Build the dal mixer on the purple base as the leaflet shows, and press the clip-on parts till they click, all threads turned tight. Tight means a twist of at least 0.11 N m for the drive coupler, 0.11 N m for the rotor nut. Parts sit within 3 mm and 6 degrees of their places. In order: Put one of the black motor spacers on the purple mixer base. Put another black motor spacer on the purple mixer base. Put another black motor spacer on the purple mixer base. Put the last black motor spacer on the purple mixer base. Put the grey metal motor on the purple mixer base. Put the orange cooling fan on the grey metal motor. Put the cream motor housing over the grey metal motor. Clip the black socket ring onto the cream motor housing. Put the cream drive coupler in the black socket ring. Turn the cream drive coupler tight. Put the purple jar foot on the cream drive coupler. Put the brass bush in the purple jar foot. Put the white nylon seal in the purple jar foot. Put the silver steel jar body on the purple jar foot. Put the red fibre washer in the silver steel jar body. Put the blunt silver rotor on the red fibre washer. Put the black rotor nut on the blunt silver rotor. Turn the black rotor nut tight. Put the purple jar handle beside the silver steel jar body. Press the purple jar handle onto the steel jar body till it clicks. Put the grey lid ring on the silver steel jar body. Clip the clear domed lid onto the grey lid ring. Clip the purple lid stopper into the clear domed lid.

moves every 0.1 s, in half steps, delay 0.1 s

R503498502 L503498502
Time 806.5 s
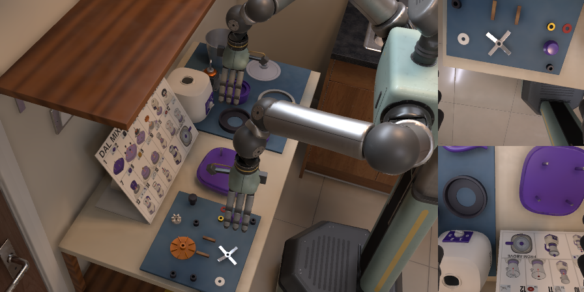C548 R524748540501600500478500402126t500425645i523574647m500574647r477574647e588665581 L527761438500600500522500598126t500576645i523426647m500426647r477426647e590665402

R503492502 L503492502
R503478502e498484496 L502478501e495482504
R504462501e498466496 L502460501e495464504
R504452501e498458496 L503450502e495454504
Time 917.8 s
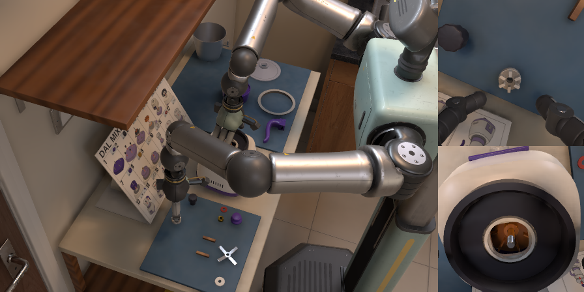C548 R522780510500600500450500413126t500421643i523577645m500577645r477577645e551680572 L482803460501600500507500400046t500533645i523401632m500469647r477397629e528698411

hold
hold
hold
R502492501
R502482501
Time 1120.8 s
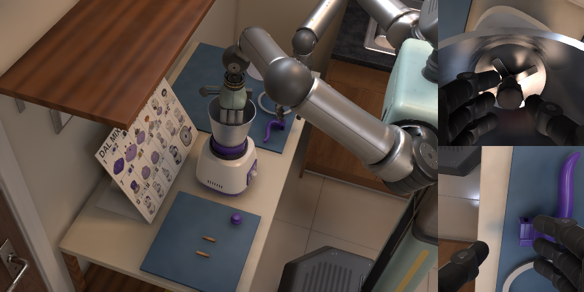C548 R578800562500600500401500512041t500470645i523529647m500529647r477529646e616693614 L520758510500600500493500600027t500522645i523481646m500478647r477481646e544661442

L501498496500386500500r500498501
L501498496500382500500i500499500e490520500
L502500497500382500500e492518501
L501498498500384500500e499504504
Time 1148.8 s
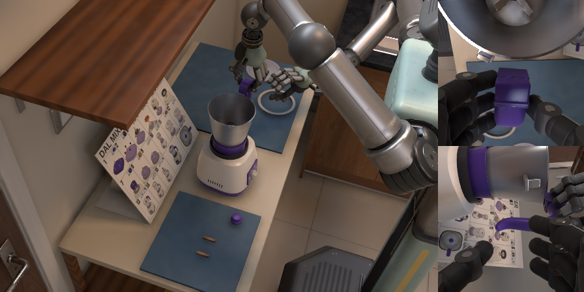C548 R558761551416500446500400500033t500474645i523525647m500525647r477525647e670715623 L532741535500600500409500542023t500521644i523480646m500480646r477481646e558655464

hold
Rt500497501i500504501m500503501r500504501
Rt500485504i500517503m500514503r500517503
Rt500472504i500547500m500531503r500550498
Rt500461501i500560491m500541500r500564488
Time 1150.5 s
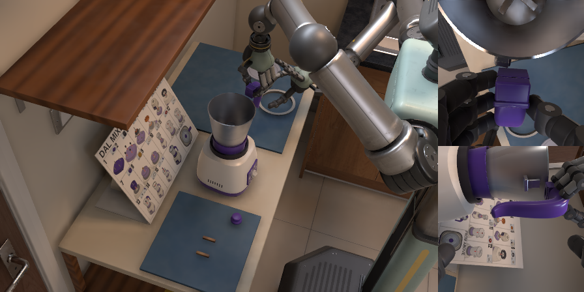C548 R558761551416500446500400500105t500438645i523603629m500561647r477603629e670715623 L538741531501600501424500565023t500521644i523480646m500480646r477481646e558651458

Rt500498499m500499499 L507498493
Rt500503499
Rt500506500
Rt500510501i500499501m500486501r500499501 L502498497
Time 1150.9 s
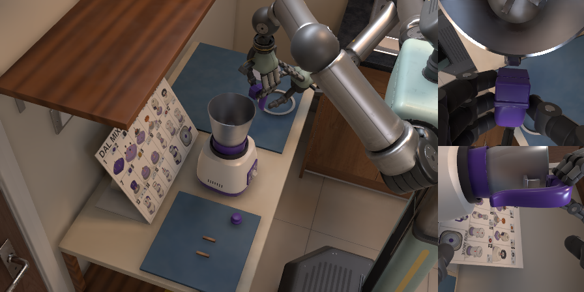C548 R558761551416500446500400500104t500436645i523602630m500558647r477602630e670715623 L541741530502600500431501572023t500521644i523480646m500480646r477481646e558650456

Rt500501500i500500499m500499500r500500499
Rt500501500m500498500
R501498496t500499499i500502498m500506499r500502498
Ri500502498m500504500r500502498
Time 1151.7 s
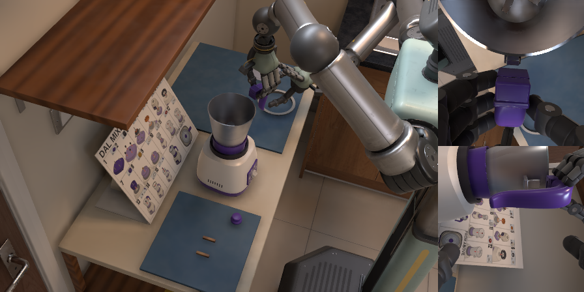C548 R558761550416500446500400500098t500441645i523599632m500557647r477599632e670715623 L541741530502600501431501572023t500521644i523480646m500480646r477481646e558650456

Rt500506500m500495500 L497500493
Rt500510500m500492500 L496502492500502500500
Rt500510500m500489500 L495504489
Rt500508500m500489500 L495504489
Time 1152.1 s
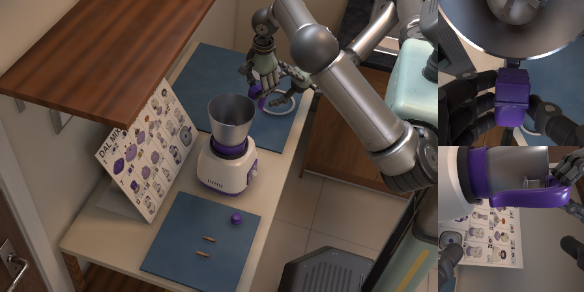C548 R558761550416500446500400500086t500448645i523601631m500552647r477602630e670715623 L540742529502600501431501573023t500521644i523480646m500480646r477481646e557651455

Rt500506500m500488500 L497504490
R502498497t500505500m500489500 L497506493
Rt500506500m500495500 L499508494
Rt500507500m500496500 L501510496
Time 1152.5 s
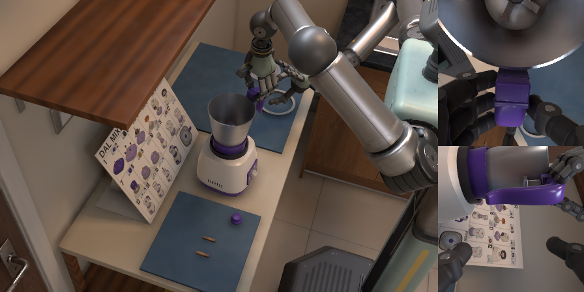C548 R558761550416500446500400500068t500454645i523601631m500540647r477603629e670715623 L539743528502600501431501573023t500521644i523480646m500480646r477481646e556651455

Rt500497500 L502510497
Rt500504500i500500499m500487498r500498502 L502510497
Rt500503500i500502498m500499500r500500499 L502510497
Rt500505500i500502498 L502510497
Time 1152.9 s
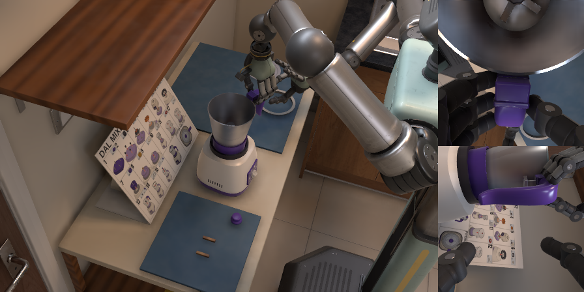C548 R558761550416500446500400500056t500457645i523600632m500531646r477602630e670715623 L539746528502600501431501573023t500521644i523480646m500480646r477481646e555653455

Rt500504500i500503498 L502510497
Ri500504496r500504496 L502510497
Ri500503497r500504496 L502508497
L502508497
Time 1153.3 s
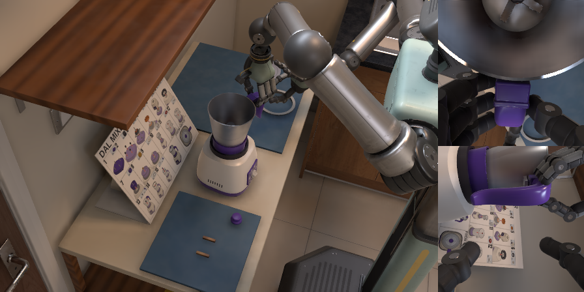C548 R558761550416500446500400500056t500462645i523602630m500535647r477599632e670715623 L539748528502600501431501573023t500521644i523480646m500480646r477481646e554654455

L501498496
hold
L500498497
hold
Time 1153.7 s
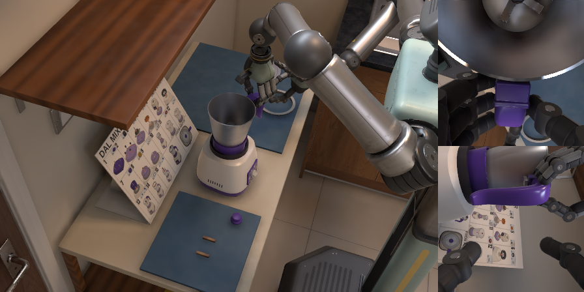C548 R558761550416500446500400500056t500462645i523603629m500535647r477599632e670715623 L539748528502600501431501573023t500521644i523480646m500480646r477481646e554654455

hold
hold
L496498502501492498500
L490496507501484498500
L489496509500480500500
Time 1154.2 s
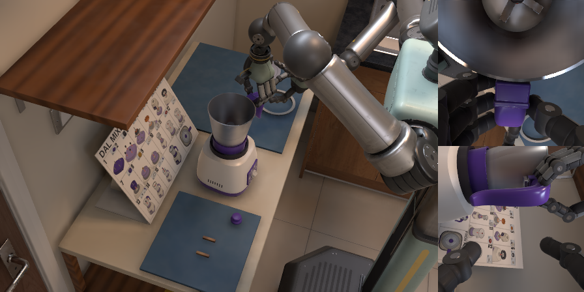C548 R558761550416500446500400500056t500462645i523603629m500535647r477599632e670715623 L538748529503600501428501570023t500521644i523480646m500480646r477481646e554655456

L489496509500480500500
L489498509500480500500
L487498508500480500500
L485498507502480501500
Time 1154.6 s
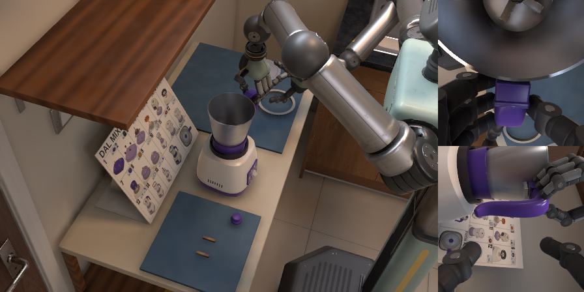C548 R558761550416500446500400500056t500462645i523603629m500535647r477599632e670715623 L535748531503600501419501558023t500521644i523480646m500480646r477481646e554657459

L487498505502480501500
L487498505500480500500
L487498505500480500500
L492498501499488502500
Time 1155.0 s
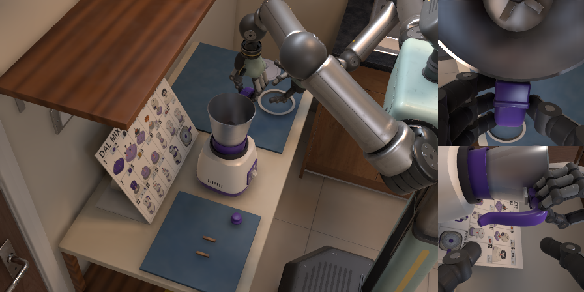C548 R558761550416500446500400500056t500462645i523603629m500535647r477599632e670715623 L532748533502600502412501547023t500521644i523480646m500480646r477481646e553658460

hold
hold
Lt500478491i500512497m500515495r500512496
Lt500492498i500504499m500505499r500504499
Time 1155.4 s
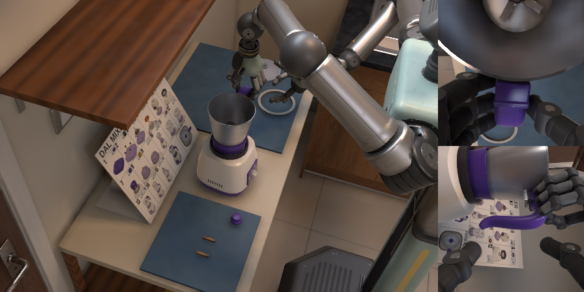C548 R558761550416500446500400500056t500462645i523603629m500535647r477599632e670715623 L531748534502600501409501542023t500521644i523480646m500480646r477481646e554659461

Lt500501500i500499500m500499500r500499500
hold
Lr500499500
Lt500500499i500499500m500499500r500499500
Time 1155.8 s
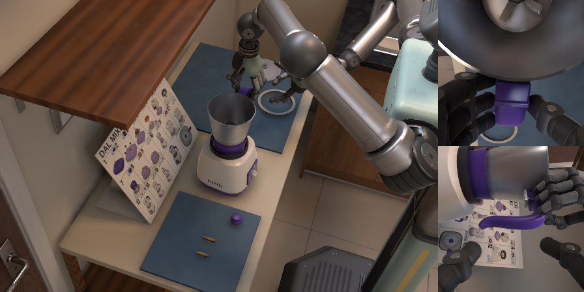C548 R558761550416500446500400500056t500462645i523603629m500535647r477599632e670715623 L531748534502600501409501542028t500523645i523479646m500478647r477479646e554659461

Lt500502500i500497500m500497500r500497500
Lt500505500i500494500m500495500r500494500
Lt500505500i500495500r500495500
L502500497i500497500m500498500
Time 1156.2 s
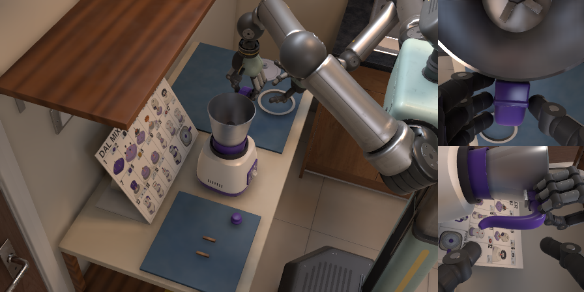C548 R558761550416500446500400500056t500462645i523603629m500535647r477599632e670715623 L531748533502600501409501542034t500526644i523475647m500474647r477475647e554659461

L502498497
L502486497
R501498496 L502468497
R494492491 L502444494
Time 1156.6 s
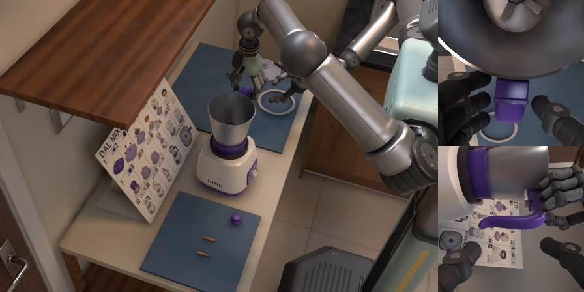C548 R558761550416500446500400500056t500462645i523603629m500535647r477599632e670715623 L531746533502600501409501542038t500529644i523473647m500473647r477473647e554658461

R486486482500502500500 L499428484
R470478466500506500500 L491436454
R455470456500508500500 L481456420
R447464447502508501500 L473474397499500502500
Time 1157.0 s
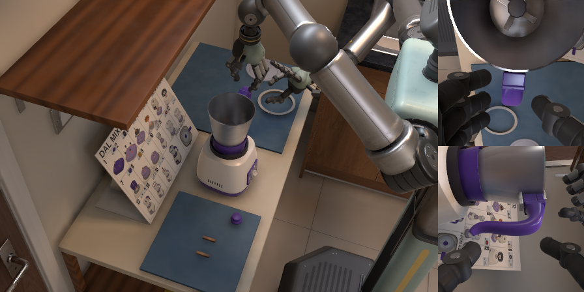C548 R552757545414500449500400500056t500462645i523603629m500535647r477599632e663717623 L529732525501600502409501542038t500529644i523473647m500473647r477473647e556650452

R450466450502508501500 L472484394e492478421
R465474463500506500500 L476488399e497482424
R481482479500504500500 L482490408497500500500
R494490491 L488492430
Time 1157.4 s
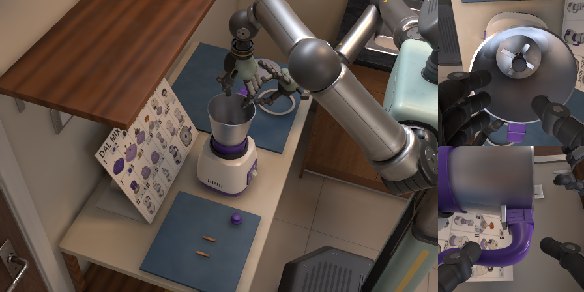C548 R544752537412500452500400500056t500462645i523603629m500535647r477599632e654720623 L523730505501600501409500542038t500529644i523473647m500473647r477473647e555647438

R501496496 L493494458499500502500
L495496479
hold
hold
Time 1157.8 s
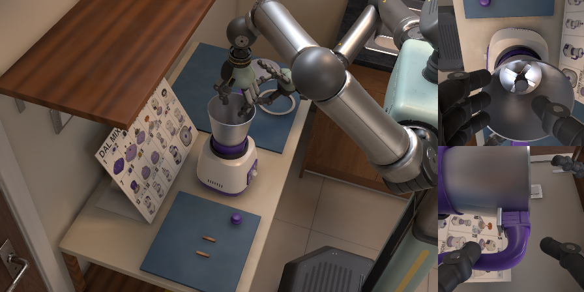C548 R543751537412500453500400500056t500462645i523603629m500535647r477599632e652720623 L521729498500600501409500542038t500529644i523473647m500473647r477473647e555645429

L502500497
Rt500502500m500498500r500504497
R496496492500504500500i500500501m500496500
R486496485500508500500t500509498i500496503m500486497r500501499
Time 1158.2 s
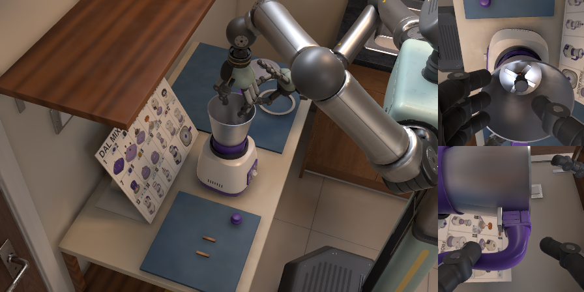C548 R543751536411500454500400500053t500463645i523603629m500534647r477601630e651721623 L521729498500600500409500542038t500529644i523473647m500473647r477473647e555645430

R474494474500512500500t500502500i500499501m500499500r500501499
R464494467500514500500i500501499r500501499e426524484
R464496472500510500500i500503497e431518483
R466496478502506501500i500504497e449514486
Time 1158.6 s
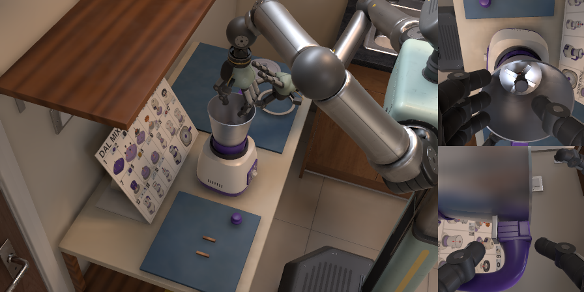C548 R535750531408500461500400500049t500466645i523600631m500532647r477602629e638725621 L521729498500600500409500542038t500529644i523473647m500473647r477473647e555645430

R478498487
R489498492
Ri500501499
hold
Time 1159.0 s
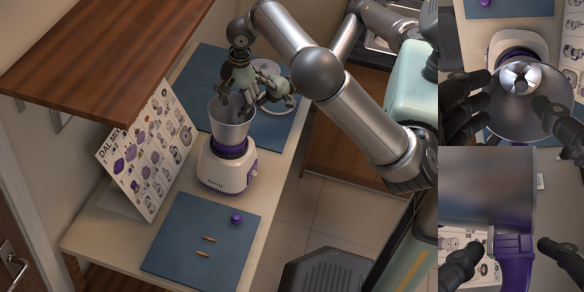C548 R532750530408500462500400500050t500465645i523603629m500533647r477602629e635726619 L521729498500600500409500542038t500529644i523473647m500473647r477473647e555645430

hold
R501498496498500499500t500502500m500498500
Rt500505500m500495500
R501498496t500509500m500491500
Rt500511500m500489500 L502498497
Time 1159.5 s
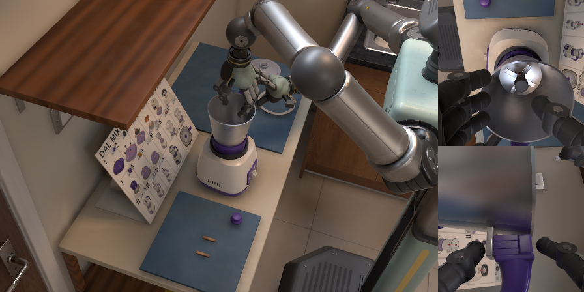C548 R532750530408500462499400500044t500468645i523603629m500530647r477602629e634726619 L521729498500600500409500542038t500529644i523473647m500473647r477473647e555645430

R501500498502500501500m500493500
R501498498t500508498i500498502m500488496r500498502
Rt500520492i500494505m500469486r500495505
Rt500532485i500494505m500454472r500494505
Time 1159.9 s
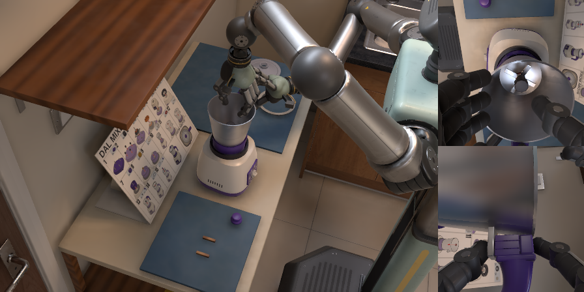C548 R532751530408500462500400500036t500472646i523603629m500526647r477602629e634727619 L521729498500600500409500542038t500529644i523473647m500473647r477473647e555645430

Rt500535482i500494505m500452469r500494505
Rt500537482i500494505m500450468r500494505
Ri500494505r500494505
Ri500493505r500494505
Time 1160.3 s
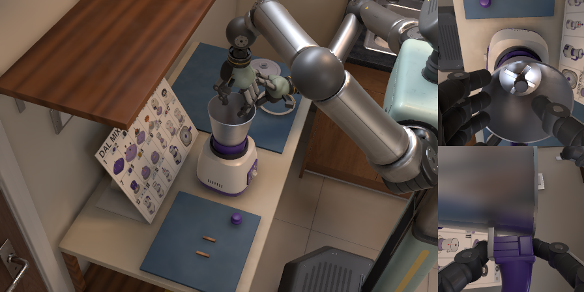C548 R532750530408500462500400500032t500474644i523596635m500523646r477596635e634727619 L521729498500600500409500542038t500529644i523473647m500473647r477473647e555645430

hold
Rr500497502
Ri500498501
Ri500498501
